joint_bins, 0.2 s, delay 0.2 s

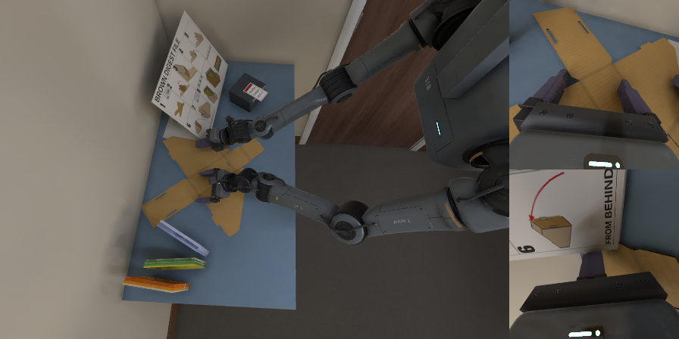R joints 39 -9 -29 29 17 -14 -71, 754 -74 849, 85 1 -53, -53 -4 -85, 0. L joints 35 7 -52 48 12 -29 -134, 721 104 840, 82 -2 -58, -1 -100 2, 94. Torso joints 520. Base. Camera 529 421 1828, 0 -38 -93, -100 -5 2

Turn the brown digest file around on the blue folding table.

128 128 128 128 128 128 128 0 128 128 128 128 128 128 128 255 128 128 128 128
